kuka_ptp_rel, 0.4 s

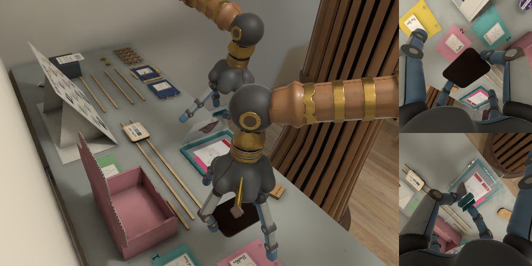R joints 20 74 -109 114 69 -94 6, 486 -13 191, 2 -25 -97, -3 97 -25, 30, tips 0 -26 179, 146 0 157, -1 24 178, -143 0 160. L joints 54 78 -108 96 75 -73 -133, 674 322 168, 0 0 -100, 100 3 0, 100, tips 0 59 179, 116 0 177, 0 -60 179, -116 0 177. Torso joints 511. Base. Camera 988 649 744, -42 -66 -62, -86 52 3

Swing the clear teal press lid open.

R: PTP_REL {A1 18.62, A2 1.55, A3 -0.82, A4 10.42, A5 -1.93, A6 9.32, A7 -8.65}
R: GRIP(31.5)
R: SET_middle({middle_x 1.3, middle_y 2.1, middle_z 1.9})
L: PTP_REL {A1 0.04, A2 -0.05, A3 -0.03, A4 -0.11, A5 0.01, A6 0.07, A7 -0.14}
L: GRIP(84.8)
